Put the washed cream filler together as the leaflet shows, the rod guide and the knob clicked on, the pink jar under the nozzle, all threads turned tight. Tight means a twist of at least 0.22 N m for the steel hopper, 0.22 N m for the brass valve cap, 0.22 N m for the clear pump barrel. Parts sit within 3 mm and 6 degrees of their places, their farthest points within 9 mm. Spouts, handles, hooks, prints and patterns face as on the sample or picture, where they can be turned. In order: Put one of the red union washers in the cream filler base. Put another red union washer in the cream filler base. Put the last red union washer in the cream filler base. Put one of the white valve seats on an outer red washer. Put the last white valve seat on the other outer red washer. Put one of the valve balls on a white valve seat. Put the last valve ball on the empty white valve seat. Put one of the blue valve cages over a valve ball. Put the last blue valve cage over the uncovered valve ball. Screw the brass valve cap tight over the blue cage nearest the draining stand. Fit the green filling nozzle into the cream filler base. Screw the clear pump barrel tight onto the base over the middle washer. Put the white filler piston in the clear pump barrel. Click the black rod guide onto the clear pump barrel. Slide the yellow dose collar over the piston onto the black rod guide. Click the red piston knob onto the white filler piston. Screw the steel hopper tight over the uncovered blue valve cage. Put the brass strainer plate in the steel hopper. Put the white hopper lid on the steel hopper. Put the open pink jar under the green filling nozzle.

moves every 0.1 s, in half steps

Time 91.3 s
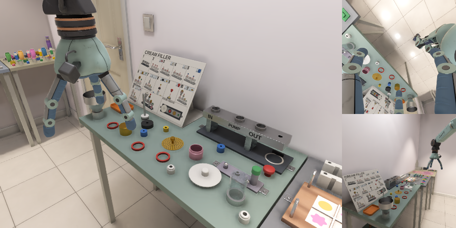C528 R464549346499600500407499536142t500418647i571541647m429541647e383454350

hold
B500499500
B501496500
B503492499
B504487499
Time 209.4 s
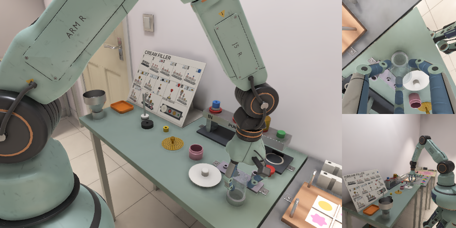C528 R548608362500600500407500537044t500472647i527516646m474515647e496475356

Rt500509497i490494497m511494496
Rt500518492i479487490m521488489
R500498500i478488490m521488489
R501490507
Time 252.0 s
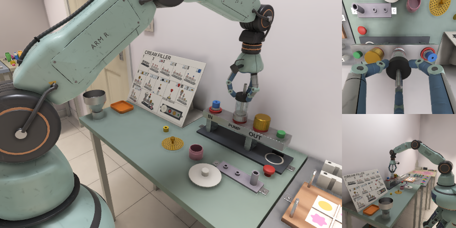C528 R565574431500600502475498597047t500468645i526516646m472516646e495489382

Rt500521492i473483486m528484486
Rt500507498i490494497m510494497
R500492500t500499500i501500500m499500500
Rt500497500i502501500m498501500
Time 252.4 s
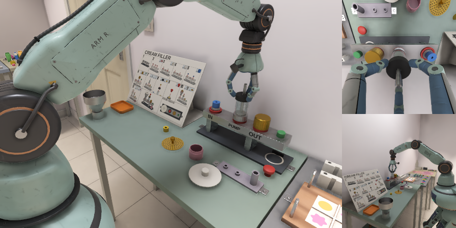C528 R565574431500600502474498597051t500466646i528517647m470517647e495489382

R498490499t500496500i504502500m496502500
R498484499t500493500i507504500m494504500
R496478500i507504500
R481470505t500497501i505502500m497502500
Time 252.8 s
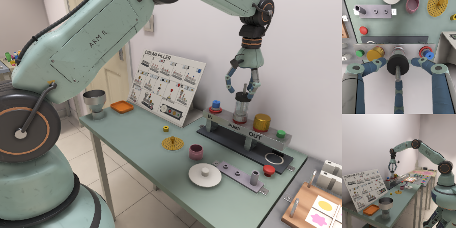C528 R564570431501600502475498597065t500459646i534520647m465520647e494487381

R458468512
R432496521
R414532528t500506500i495497500m505497500
R407552528499500502500t500512500i490494500m510494500
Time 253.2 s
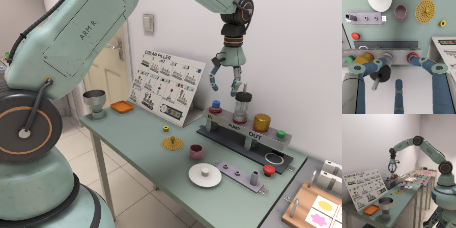C528 R549571436501600502475499597061t500462647i533519647m467519647e486480382

R412556527t500513500i490494500m510494500
R412560527t500503499i496498499m504498499
R414562528t500513495i484491494m516491494
R413564525t500504499i496498499m504498499
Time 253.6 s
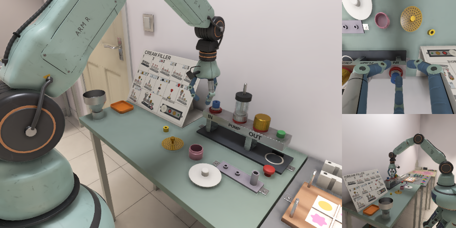C528 R530584442500600501475499597032t500475644i521512644m479512644e478477385

R415564526t500514496i484491494m516491494
R415566526499498502500t500496503i504502503m496503503
R416566527t500505499i492496498m508496498
R417568525t500493503i508505504m492505504
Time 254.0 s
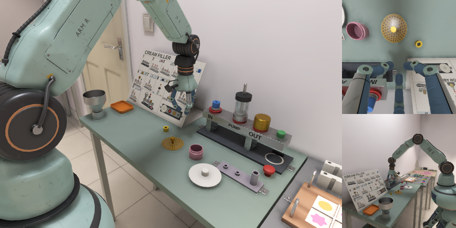C528 R511599447500600501474499597022t500479645i516509644m484509644e473479391

R420568524500500500500
R424568524
R437562521
R457550514499500502500
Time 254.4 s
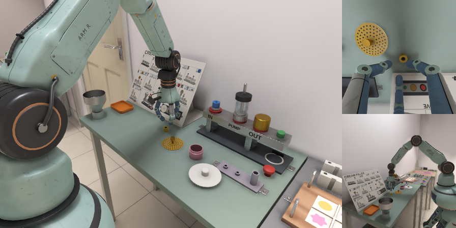C528 R496613452500600500474500597036t500474647i523513647m477513647e469484399

R475534507
R490516502
hold
hold
hold
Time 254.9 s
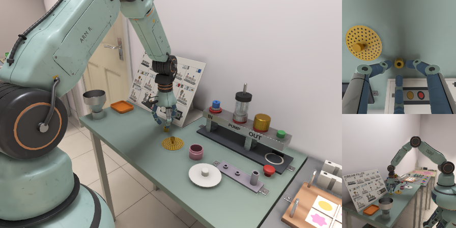C528 R494616452500600500474500597037t500474647i523513647m477513647e468487402

R500506500
R500512500
R500522500
R502528501t500505500i496497500m504497500
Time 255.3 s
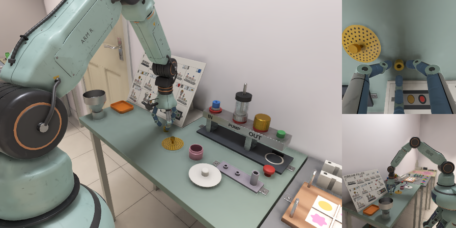C528 R494619452500600500474500597037t500474647i523513647m477513647e469488403

R502526501
R500518500t500505500i496497500m504497500
Rt500505500i495498500m505497500
Rt500505500i495498500m505498500
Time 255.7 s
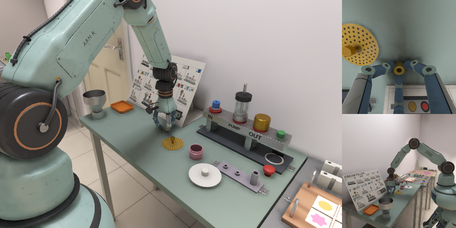C528 R494622452500600500474500597024t500481647i518510647m482510647e470491404

Rt500505500i495498500m505498500
Rt500505500i495497500m505497500
Rt500503499i496497498m504498498
Rt500506496i492495495m508495495
R502500501t500509495i488493493m512493493
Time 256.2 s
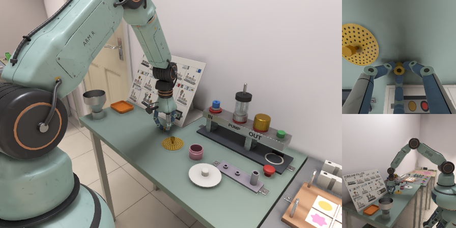C528 R494622452500600500474500597019t500483647i515509647m485509647e470491404

R507488499i489494494m511493494
R516474494t500508496
R535452489
R553436484
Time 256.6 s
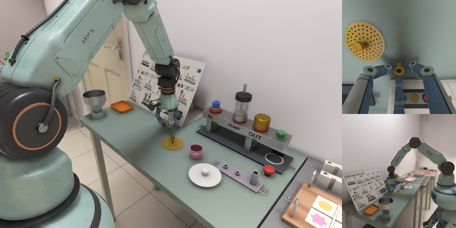C528 R498617451500600500474500597018t500484646i515509646m485509646e470488401

R568424479
R575420478
R576420476
R578422477
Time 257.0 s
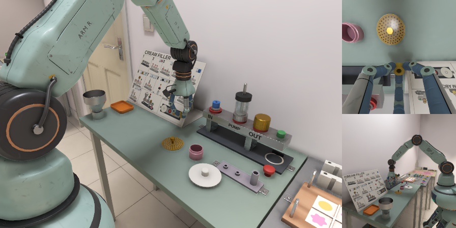C528 R513600447499600500474500597018t500484646i515509646m485508646e474481393

R578424475
R577426474498502499500
R578424475
R580424476
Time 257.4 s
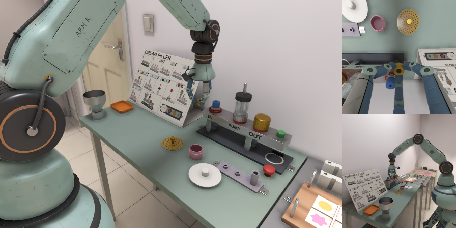C528 R530583442499600500475500597018t500484646i515509646m485508646e478478386

R582426477
R582426477
R578430475
R580430476
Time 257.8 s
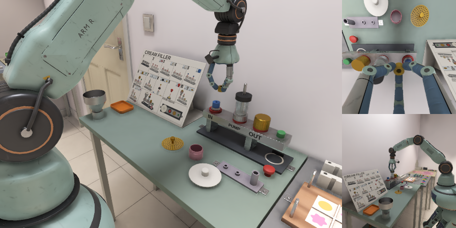C528 R548567436499600500475500597018t500484646i515509646m485508646e484479382

R578436477
R575444478
R557462483
R538482488
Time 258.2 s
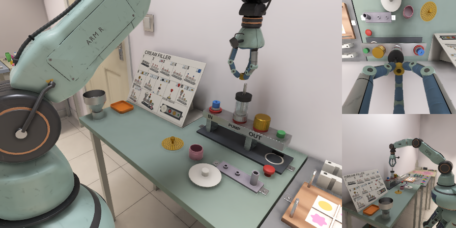C528 R563555432499600500475500597018t500484646i515509646m485508646e493486381

R517496496
hold
R500500500
hold
R500502500
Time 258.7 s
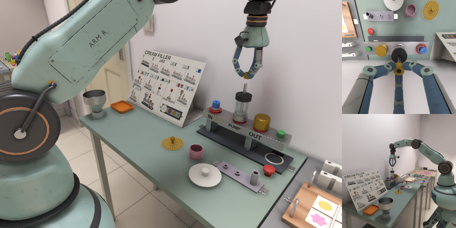C528 R565555431499600500475500597018t500484646i515509646m485508646e494487381

R499512502
R497524501
R498526499
R500524500
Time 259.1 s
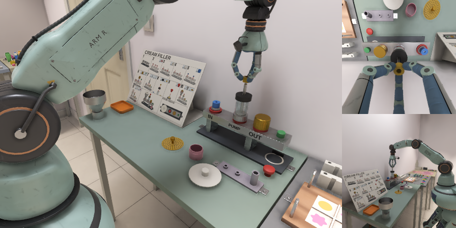C528 R565559431499600500475500597018t500484646i515509646m485508646e494487381

R500526500
R500530500
R500534500
R500534500
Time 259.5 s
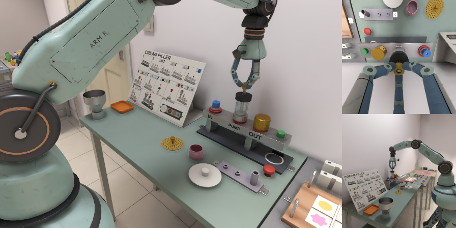C528 R565565431499600500475500597018t500484646i515509646m485508646e495488382

R500532500
R500524500
R500514500
hold
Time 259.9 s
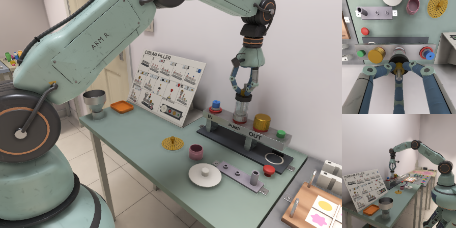C528 R565570431499600500475500597018t500484646i515509646m485508646e495489382

hold
R500498500t500506498i493495496m508495496
Rt500502499i497498499m503498499
R500498500t500499500i501501500m499501500
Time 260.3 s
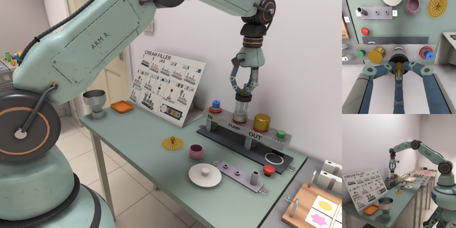C528 R565570431499600500475500597019t500483647i515509646m484509647e495489382

R500496500t500497500i503502500m497502500
R500486500t500495500i504503500m496503500
R500478496t500499500i501501500m499501500
R496474468500498500500t500492500i507504500m493504500
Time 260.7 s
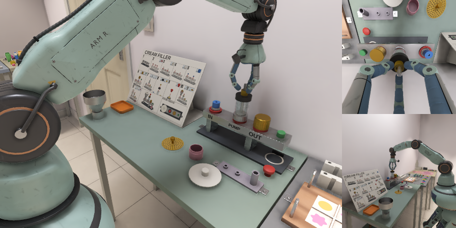C528 R565567430500600500474500597027t500479647i518511647m481511647e495488382

R494480439500492500500t500489500i510505500m491505500
R497496416500480500500m491505500
R503516403500468500500
R512534401498458499500
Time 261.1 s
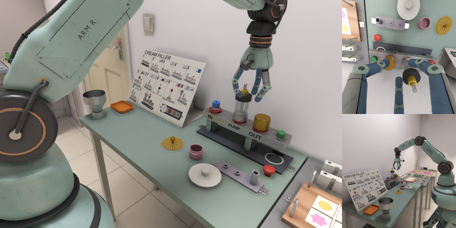C528 R565567412500600501458499591048t500468647i528516647m472516647e492479373

R522544405498452499500t500499500
R529556417498448499500
R536566426500446500500
R540578439500446500500
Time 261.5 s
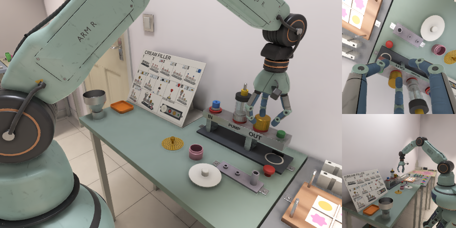C528 R571580394500600501427499568049t500467647i528516647m472516647e496480367

R542584453498446499500
R538592468499450497500
R532598477499454497500
R523598486501462498500
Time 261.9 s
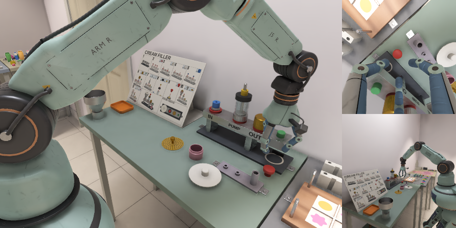C528 R579600387500600500407500538049t500467647i528516647m472516647e506491366

R514588493500472500500
R507564499500484500500
R504538502
R500518500
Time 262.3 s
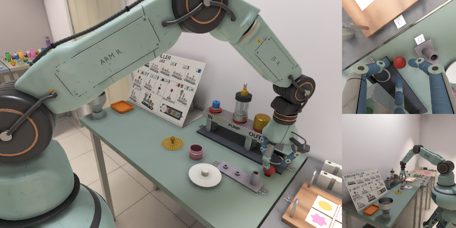C528 R580613387499600501404499528049t500467647i528516647m472516647e512499366

hold
hold
hold
R499506502
R499514502
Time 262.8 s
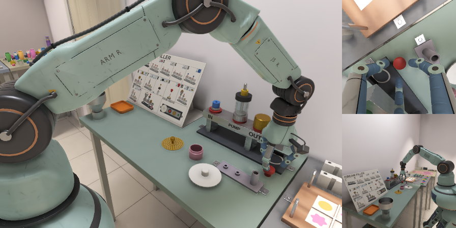C528 R580613387500600501404500528049t500467647i528516647m472516647e512500367

R499524502
R499530502
R499526502
R499518502
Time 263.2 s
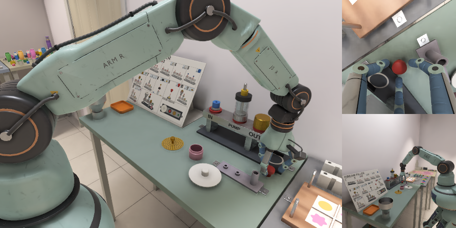C528 R580619387500600501404499528049t500467647i528516647m472516647e513503367

R500510500
R500504500
hold
Rt500505500i496498500m505497500
